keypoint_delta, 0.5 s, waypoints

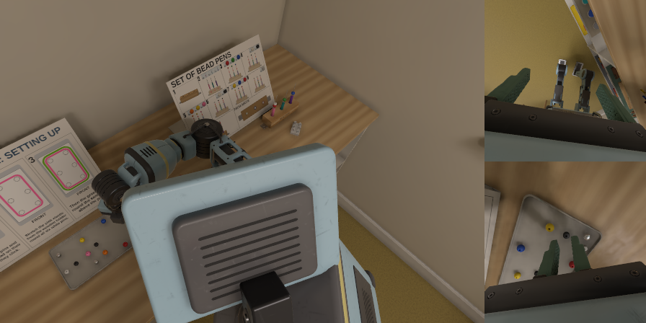R -273 915 368, 0 100 0, 99 0 -11, 21. L -126 697 -63, 0 100 0, 5 0 100, 110. Base. Camera 1741, 7 83 55, 100 -8 0

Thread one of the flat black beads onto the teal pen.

R503528501500499500500499500 L500500500
